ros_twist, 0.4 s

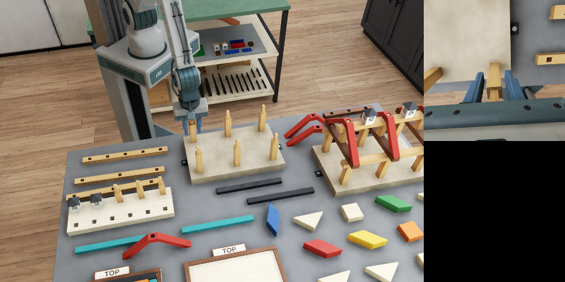R 471 -234 938, 0 0 -100, -70 -72 0, 34. Base. Camera 1062 -903 1816, -42 55 -73, 82 58 -4

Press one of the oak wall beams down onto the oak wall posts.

twist: {linear: {x: 0.000, y: 0.000, z: 0.113}, angular: {x: 0.00, y: 0.00, z: 0.00}}
gripper: {position: 0.034}
cmd_vel: {linear: {x: 0.000, y: 0.000}, angular: {z: 0.000}}
